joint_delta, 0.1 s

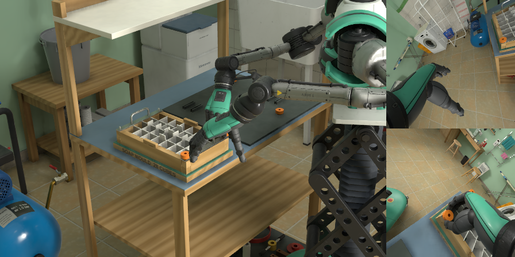R joints 42 32 -59 98 70 -64 -36, 408 0 894, 0 -1 -100, 8 100 -1, 23, tips 13 28 124, 24 66 125, 6 65 125, -10 40 65, -21 39 59. L joints 88 119 -89 129 82 -50 13, 337 449 1069, 0 0 -100, -100 0 0, 96, tips 15 12 123, 21 -106 124, 4 -106 125, -13 -107 122, -28 -104 102. Torso joints 351. Base. Camera 88 1728 1833, 21 -86 -47, -97 -22 -3

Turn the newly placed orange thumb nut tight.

R429518513609235531893484t505516496i499493498m500493498r500500498l501500498 L500500499498501501497500 B500500500
